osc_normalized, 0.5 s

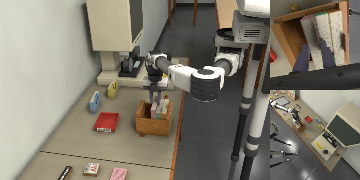R 556 65 143, 1 2 -100, -100 -3 -1, 24. Base. Camera 343 1105 821, 25 -83 -50, -97 -25 -6

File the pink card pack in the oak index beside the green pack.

[-0.008, 0.003, -0.032, -0.014, 0.005, 0.000, 0.30, 0.000, 0.000, 0.000]
